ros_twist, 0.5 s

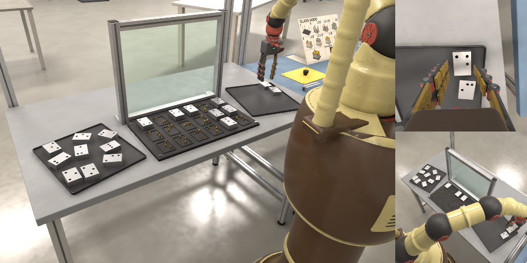R 748 -121 70, -1 0 -100, 6 -100 -1, 52. Base. Camera -526 680 648, 80 -28 -54, -31 -95 4

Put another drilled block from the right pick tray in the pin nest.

twist: {linear: {x: 0.002, y: -0.006, z: -0.007}, angular: {x: 0.00, y: 0.00, z: 0.00}}
gripper: {position: 0.052}
cmd_vel: {linear: {x: 0.000, y: 0.000}, angular: {z: 0.000}}
